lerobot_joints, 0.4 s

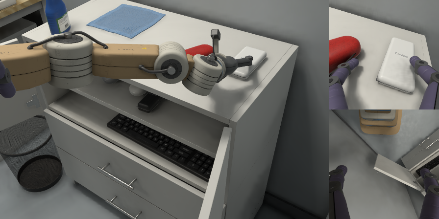R joints 158 -19 -126 50 50 105 -165, 279 55 1127, 0 0 -100, 0 100 0, 126, tips 0 -74 146, 0 74 147. L joints 80 29 -77 39 -20 -64 -148, 680 562 834, 51 77 -39, 86 -46 21, 91, tips 0 54 146, 0 -54 147. Torso joints 342. Camera 410 -196 1340, 9 76 -65, 99 -16 -5
{"right_j1.pos": 158.3, "right_j2.pos": -19.0, "right_j3.pos": -126.2, "right_j4.pos": 49.8, "right_j5.pos": 50.3, "right_j6.pos": 104.6, "right_j7.pos": -165.3, "right_grip.pos": 100, "right_thumb_x.pos": 0.0, "right_thumb_y.pos": -74.4, "right_thumb_z.pos": 146.1, "right_index_x.pos": 0.0, "right_index_y.pos": 73.6, "right_index_z.pos": 146.7, "left_j1.pos": 79.7, "left_j2.pos": 29.4, "left_j3.pos": -77.1, "left_j4.pos": 39.4, "left_j5.pos": -19.6, "left_j6.pos": -63.6, "left_j7.pos": -148.2, "left_grip.pos": 72, "left_thumb_x.pos": 0.0, "left_thumb_y.pos": 54.0, "left_thumb_z.pos": 146.4, "left_index_x.pos": 0.0, "left_index_y.pos": -53.9, "left_index_z.pos": 147.1, "t1.pos": 341.6}

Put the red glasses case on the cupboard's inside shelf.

{"right_j1.pos": 158.3, "right_j2.pos": -19.0, "right_j3.pos": -126.1, "right_j4.pos": 49.8, "right_j5.pos": 50.3, "right_j6.pos": 104.6, "right_j7.pos": -165.3, "right_grip.pos": 100, "right_thumb_x.pos": 0.0, "right_thumb_y.pos": -74.4, "right_thumb_z.pos": 146.1, "right_index_x.pos": 0.0, "right_index_y.pos": 73.6, "right_index_z.pos": 146.8, "left_j1.pos": 81.0, "left_j2.pos": 28.8, "left_j3.pos": -77.2, "left_j4.pos": 35.9, "left_j5.pos": -19.5, "left_j6.pos": -61.0, "left_j7.pos": -149.5, "left_grip.pos": 72, "left_thumb_x.pos": 0.0, "left_thumb_y.pos": 54.1, "left_thumb_z.pos": 146.3, "left_index_x.pos": 0.0, "left_index_y.pos": -54.2, "left_index_z.pos": 147.0, "t1.pos": 341.6}
